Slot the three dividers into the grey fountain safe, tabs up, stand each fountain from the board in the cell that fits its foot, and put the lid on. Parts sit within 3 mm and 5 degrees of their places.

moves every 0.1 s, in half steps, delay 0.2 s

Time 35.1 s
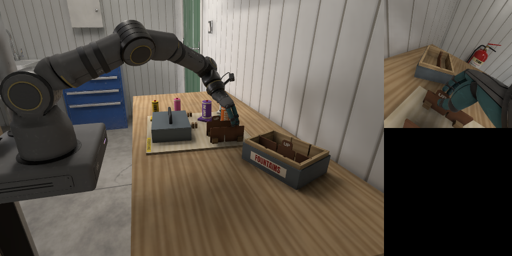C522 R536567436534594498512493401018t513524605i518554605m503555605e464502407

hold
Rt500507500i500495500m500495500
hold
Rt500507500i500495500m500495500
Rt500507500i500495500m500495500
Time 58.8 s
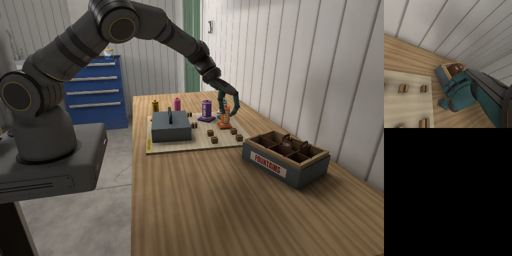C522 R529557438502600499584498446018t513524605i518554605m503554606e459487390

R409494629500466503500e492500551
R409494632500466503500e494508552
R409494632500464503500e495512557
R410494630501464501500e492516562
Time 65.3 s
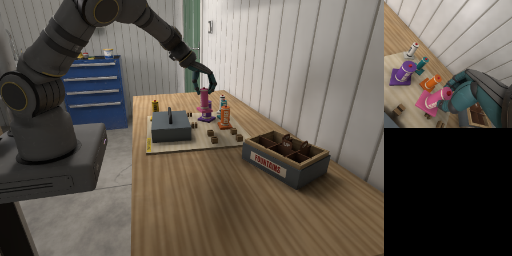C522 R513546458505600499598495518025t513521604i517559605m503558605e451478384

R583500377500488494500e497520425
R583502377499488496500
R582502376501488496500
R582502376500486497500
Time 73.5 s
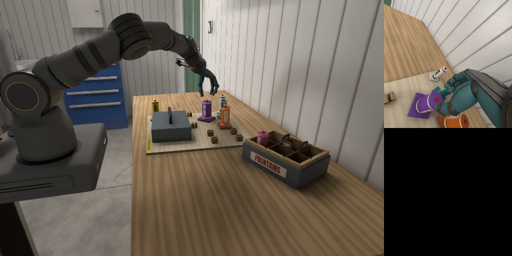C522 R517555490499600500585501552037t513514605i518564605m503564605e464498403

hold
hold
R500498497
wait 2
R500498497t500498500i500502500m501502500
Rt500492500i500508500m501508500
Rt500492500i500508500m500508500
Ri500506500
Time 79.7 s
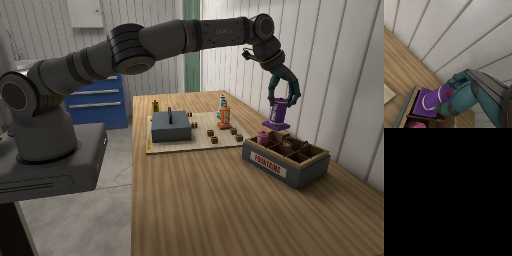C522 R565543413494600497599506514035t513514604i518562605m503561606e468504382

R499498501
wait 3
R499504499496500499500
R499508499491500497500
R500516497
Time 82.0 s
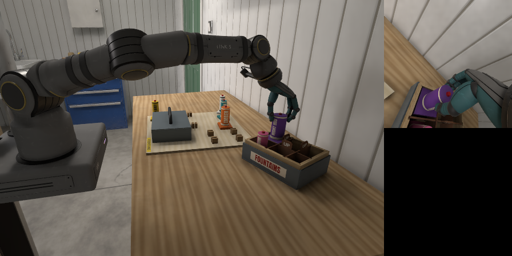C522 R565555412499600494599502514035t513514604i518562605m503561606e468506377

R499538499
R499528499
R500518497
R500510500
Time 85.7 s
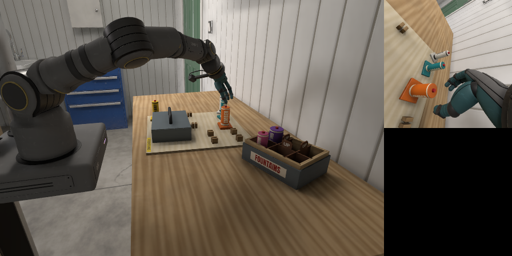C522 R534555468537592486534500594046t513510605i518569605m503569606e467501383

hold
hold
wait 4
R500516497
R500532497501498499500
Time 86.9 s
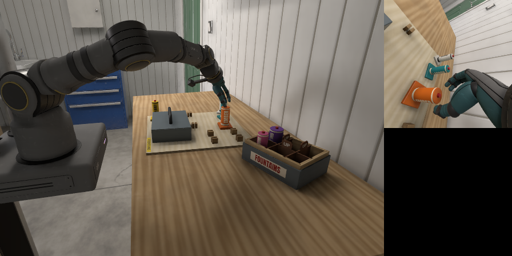C522 R533560469539591488530500595046t513510605i518569605m503569606e468502384

R499526499
hold
hold
hold
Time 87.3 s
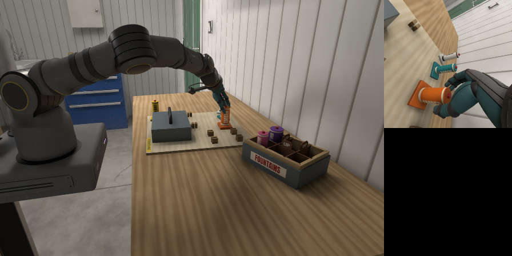C522 R533566469539591488530500595046t513510605i518569605m503569606e468504385

hold
Rt500507500i500494500m500494500
Rt500512500i500489500m500488500
Rt500512500i500488500m500487500
Rt500503499i499498499m500499499
Rt500504499i499498499m500501499
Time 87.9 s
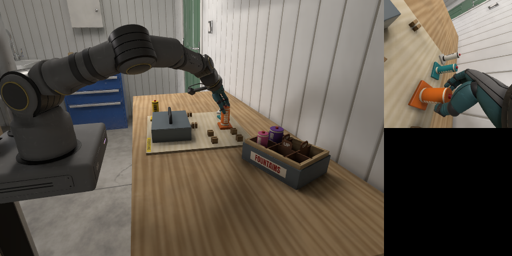C522 R533566469539591488530500595036t513515605i518563605m503563606e468504384

R501500499t500505499
R501488499t500507499i500495500m500497500
R501468499
R503440497e494488492
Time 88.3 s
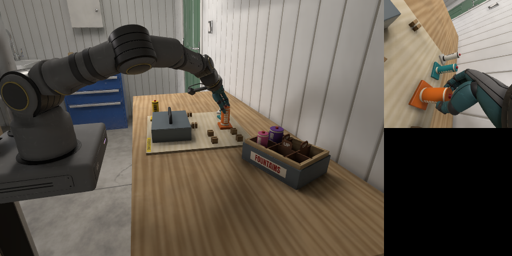C522 R533566469539591488530500595030t513518604i517561605m503561605e468504385

R504414493500502500500
R515406473500512500500i500496499
R532414444500526497500
R548434416501540496500
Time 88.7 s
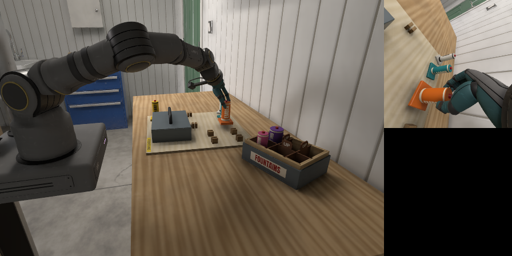C522 R533559469539591488530500595029t513519604i518560606m503560606e468502384

R563452394500548494500e480466475
R570466384500554494500e483474478
R574472377498556493500e487480482
R574474377497558494500e490484490
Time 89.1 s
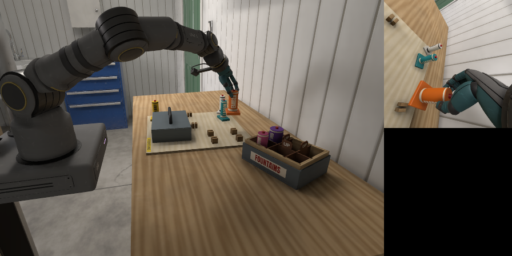C522 R540547458538591482546499589029t513519604i518560605m503560606e464496381

R574474377497558494500e494490497
R574474377497558494500e500498506
R574474377496558493500e504506510
R574474377496558493500
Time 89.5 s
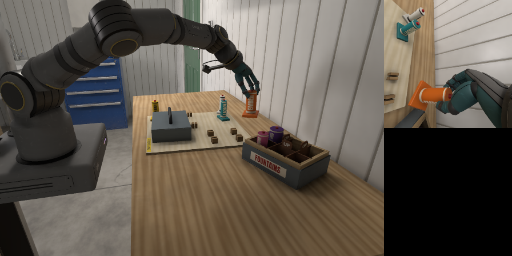C522 R551543438533589470571498570029t513519604i518560605m503560606e463493378

R574474377494556494500
R573482381494554494500
R569494389496552496500
R555514411496542496500
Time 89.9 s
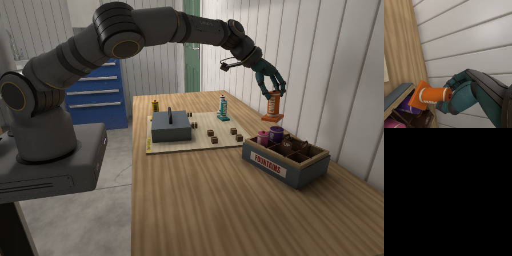C522 R563539418524588459590496544029t513519604i518560605m503560606e464495380

R536532443497528497500
R517536471
R505526489
hold
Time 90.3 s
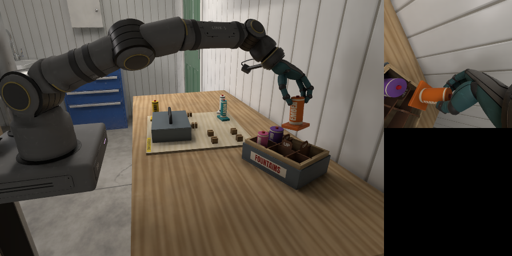C522 R572540403514587452598496521029t513519604i518560605m503560606e468502387

hold
R500500500
hold
R500500500499500499500
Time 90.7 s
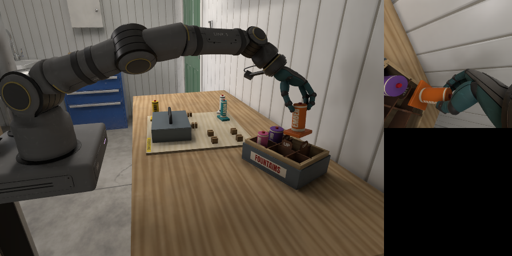C522 R573543401514586452598495519029t513519604i518560605m503560606e468504387

R497504500496502496500
R494508500493502496500
R494512500
R496512499496500499500
R497512500499500499500
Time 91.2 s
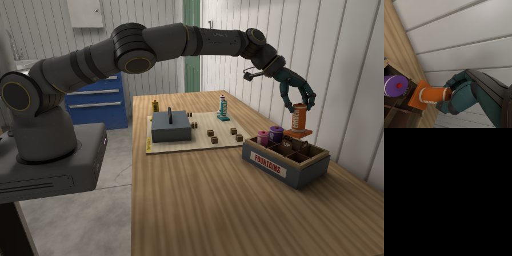C522 R573544401515585450598494518029t513519604i518560605m503560606e468503387

R496510501
R494508503t501506499m500497498
R494508503
R496510499501500501500
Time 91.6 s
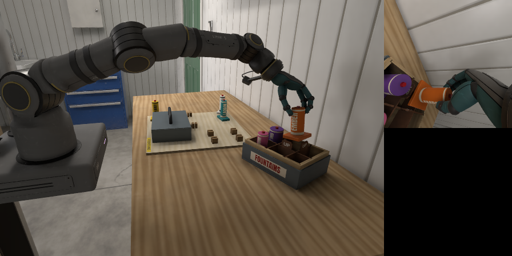C522 R572546401515584448598494518029t513519604i518560605m503560606e468503386

R497516494506500503500
R500518489509500506500
R501520487510500507500
R504522484511500508500
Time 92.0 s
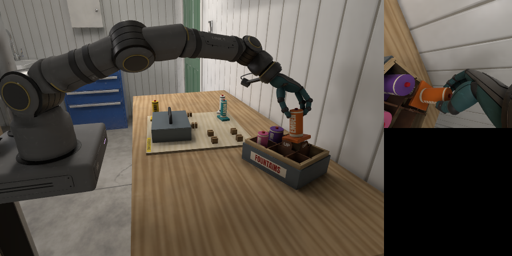C522 R571548401515585449598494518029t513518605i518560605m503559605e468503385

R507524484511500508500
R507526487510500507500t500506499m501499500
R506526491509500506500
R504532496e507524493
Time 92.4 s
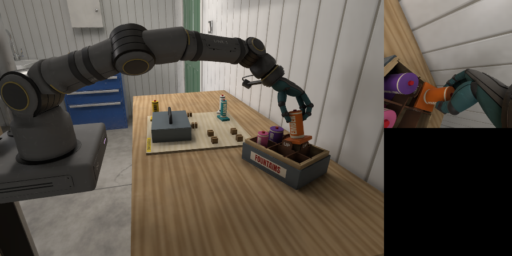C522 R571551400512588454598496518029t513518605i518560605m503558604e468504384

R506540497
R503548497
R503550497
R500544497
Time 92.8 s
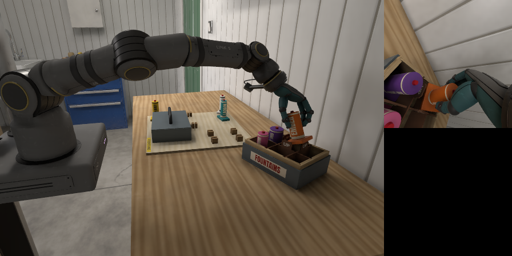C522 R572555400510590457598498518029t513517605i518560605m504558604e469508383

R500538500t500504500m500500501
R500534500
R500530500t503504499
Rt504505499
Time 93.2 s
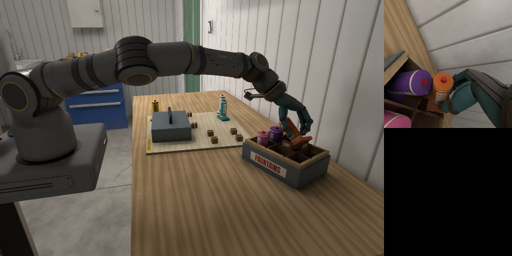C522 R572561399510590457598497518026t511520604i518561605m504558604e470510383

Rt505506499i500495499m500498500
R499518499
hold
hold
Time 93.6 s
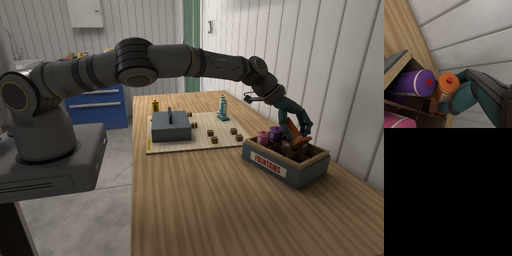C522 R573563399511590457598497518029t510519604i518561605m503560604e470511383

R499508499
R500500500
R501490501
R501480501
R501468501
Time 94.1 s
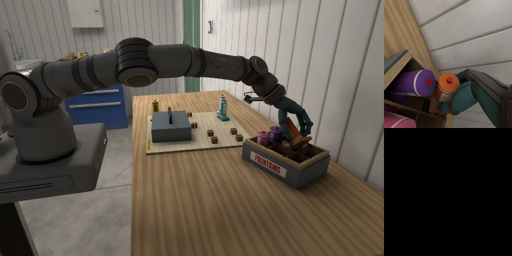C522 R573563399511590457598497518029t511519604i518561605m503559604e470511383

R501458501
R503452503
R504450501
R503450500
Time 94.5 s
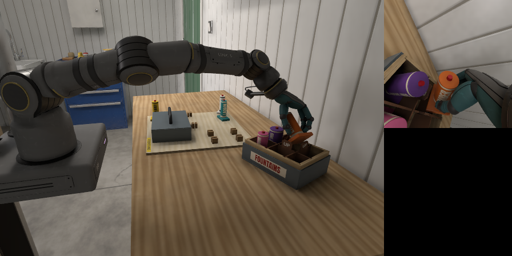C522 R573558400510590457598498518029t515518605i518561605m503558605e470510384

R503454500
R500468500
R500482500
hold
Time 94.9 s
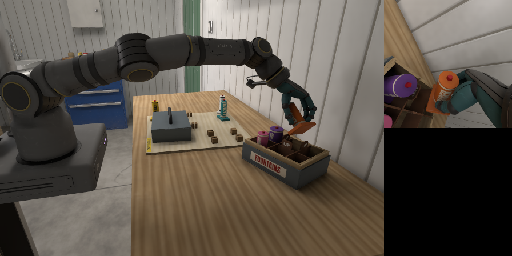C522 R574551400510590457598498518029t515518605i518561605m503558605e470508386

hold
Rt499507499
hold
R493498493504500501500
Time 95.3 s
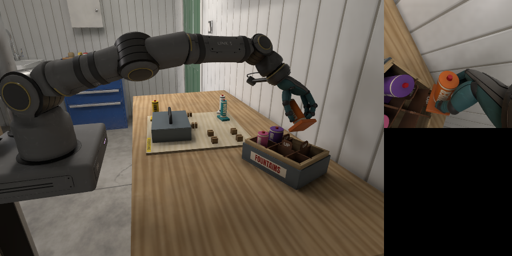C522 R574550400510590457598498518029t515518605i518561605m503558605e470508387

R478498479513502504500
R458496462521504507500
R441496446531506511500e466450394
R428496436537506514500e454452383
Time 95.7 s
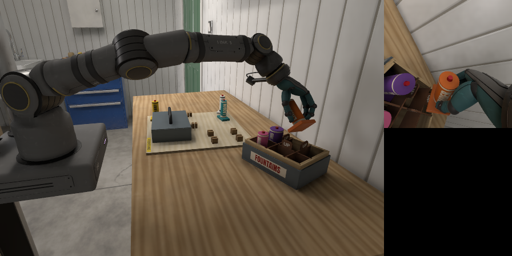C522 R572550399509591460598498518028t514518605i518561605m503558605e469507385

R421494432540506514500e444462379
R420494431543506513500
R420494431543508513500
R423498430543508513500
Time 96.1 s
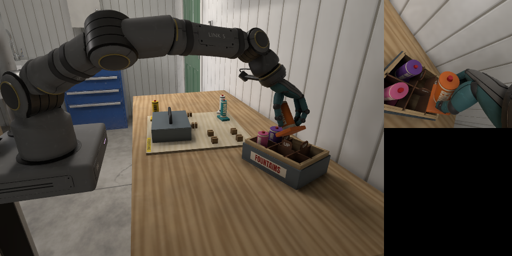C522 R561550389502598478599501514028t513519605i518561605m503559605e463499367

R424504432543508513500
R431516439543506513500
R440530447543506513500
R456546460541506512500
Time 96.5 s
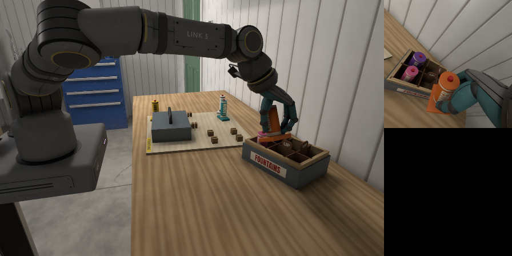C522 R548550379495600501599505511028t513519605i518561605m503559605e452496351

R470558471537506511500e477558447
R483566480530504509500
R491568489526504508500
R497568494521504507500
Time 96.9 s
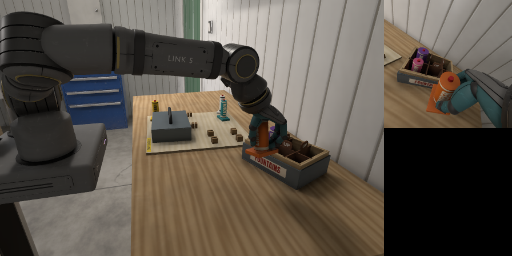C522 R541557374489597523599509509028t513519605i518561605m503559605e445501341

R500568497518504507500
R500566497518502507500
R500560497517502505500
R500546500513502504500
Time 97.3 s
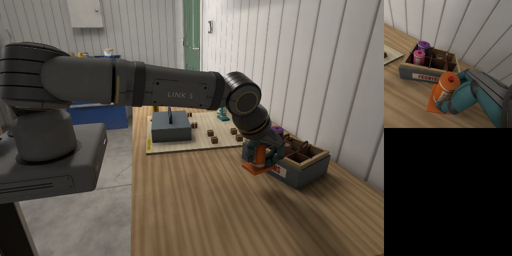C522 R540568373486593534599512508028t513519605i518561605m503559605e445510337

R500528500
hold
hold
hold
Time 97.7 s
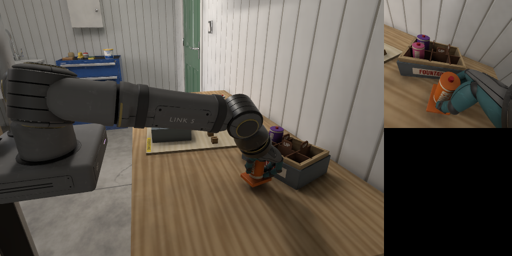C522 R540575373485590541599513508028t513519605i518561605m503559605e446516336

hold
hold
hold
R501498501
R500498503
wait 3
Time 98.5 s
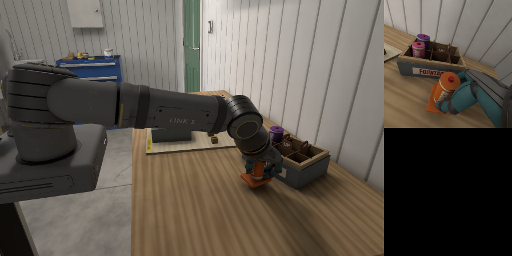C522 R540575373485590541599513508028t513519605i518561605m503559605e446516336

R500508500
R501516501496500501500
R501522501
R501522501494500503500
R501518501
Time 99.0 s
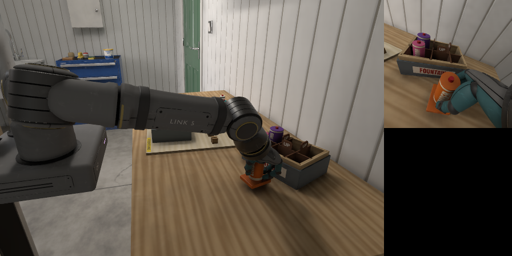C522 R540576373484590540599514508028t513519605i518561605m503559605e446516336

R500516500
hold
hold
hold
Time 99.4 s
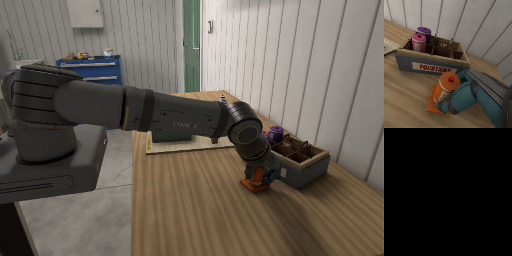C522 R540580373483591538599515508028t513519605i518561605m503559605e447517337

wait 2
Rt500503500i499498500
Rt500499500i500499500m500499500
Ri500501500m500501500
Rt500498500i500502500m500502500
Rt500498500i500503500m500503500
Rt500497500i500503500m500504500
R501500501t500492500i500508500m500511500
Ri500506500m500513500
Rm500513501
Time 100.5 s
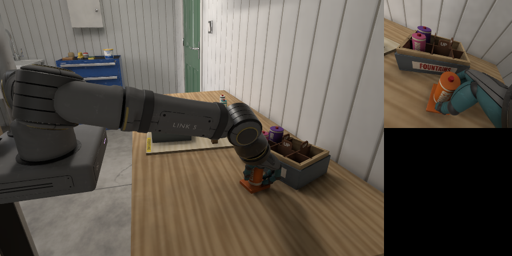C522 R540580373483591538599515508034t513515605i518564605m503560605e447517337

Rm500510501
Rm500508501
hold
R500496500e497506497
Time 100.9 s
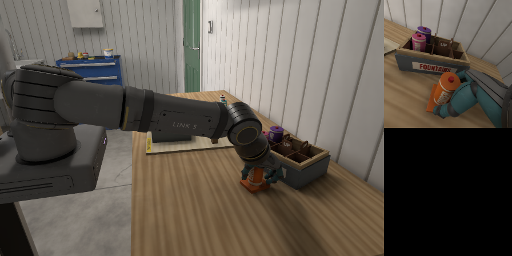C522 R540580373484591538599515508049t513509605i518570605m504570605e447517337

R500482500
R500468503496500499500m499504501
R500456503489500497500m499498501
R500454506477498495500m500495500
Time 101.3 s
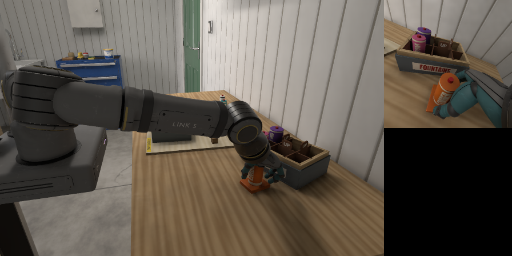C522 R540578373483591538599515508052t513508605i518570605m504576605e447517337

R499460507464498491500m500494500
R499468513452498487500
R497478514442498485500e508408549
R499484516436498485500
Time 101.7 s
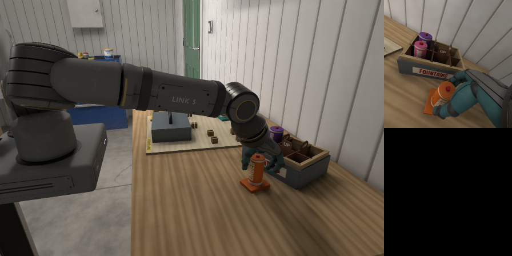C522 R540572374486596526599512507050t513508605i518570605m503571606e446510338

R497490514435498487500
R499490513436498485500
R497490514439498485500
R499492513446498487500e517462563
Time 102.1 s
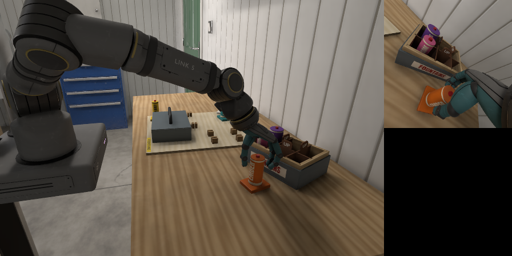C522 R540570375494600492600507505049t513508605i518570605m503570606e448496347

R500492511456500488500e515478548
R500496506469500492500
hold
hold
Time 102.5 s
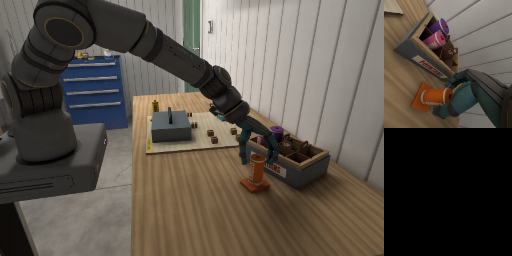C522 R540568376501593464600501504049t513508605i518570605m503570606e451488358

hold
hold
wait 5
Rt500504500i500495500m500494500
Rt500510500i500489500m500488500
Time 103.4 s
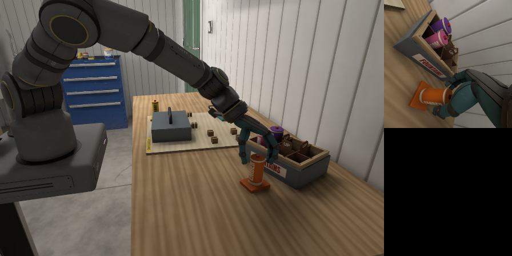C522 R540568376502591459600500504049t513508605i518570605m503570606e451487360

Rt500511500i500488500m500487500
Rt500511500m500494500
Rt500504500i500494500m500495500
Rt500503499i499498499m500497499
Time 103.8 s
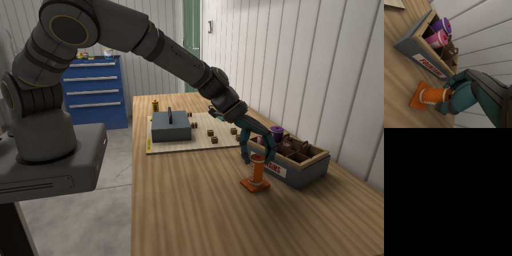C522 R540568376502591459600500504030t513517605i518560606m503559606e451487360

Rt500505498i499497499
hold
R500490500
R500468500
R500440500
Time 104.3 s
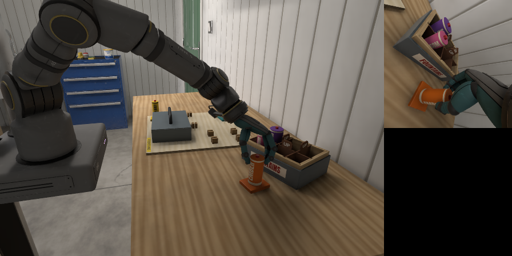C522 R540568376502591459600500504029t513517604i518558605m503558606e451487360

R501412499
R509394506
R521386518497498500500e487478513
R546400539494494497500e514500522
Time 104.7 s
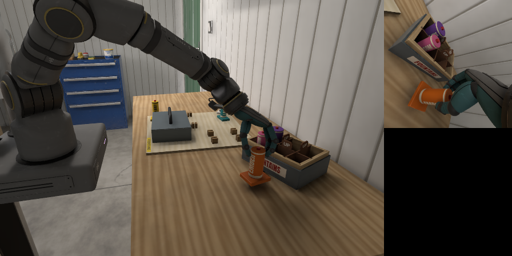C522 R540561376502591459600500504029t513517604i517558605m503558606e449484360

R573424560490490496500e546528536
R597452578489486495500e572550555
R609470589487486493500e585568574
R612482592486486492500
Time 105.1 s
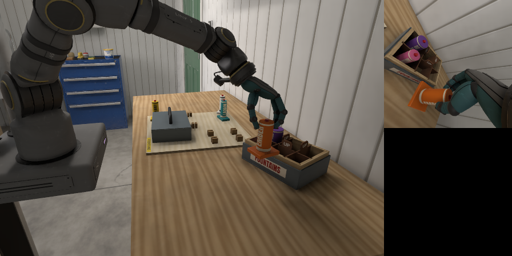C522 R546545380504590457600499507029t513517604i517558605m503558606e449483363

R609486592486486492500
R592498578489488492500
R566514556491490494500
R537524531494494494500
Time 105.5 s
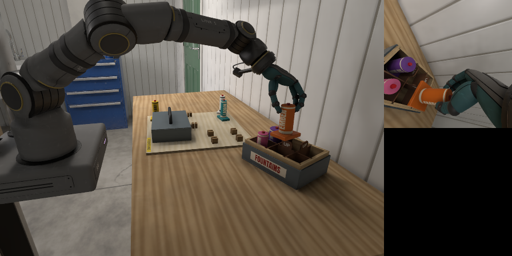C522 R563541394510587452599497514029t513517604i517558605m503558606e463494376

R519520512
hold
hold
hold
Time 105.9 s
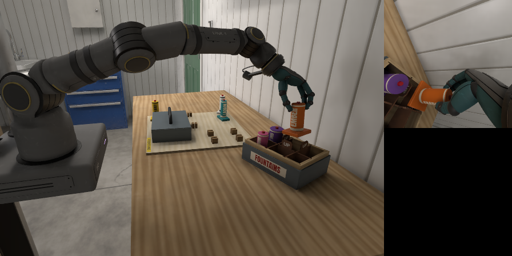C522 R572543401514585449598495519029t513517604i517558605m503558606e468503387

hold
Rt499505499
hold
hold
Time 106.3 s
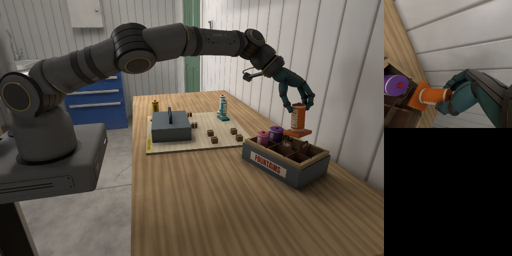C522 R573543402515585449598494519029t513517604i517558605m503558606e468504387

R500496497
hold
hold
hold
hold
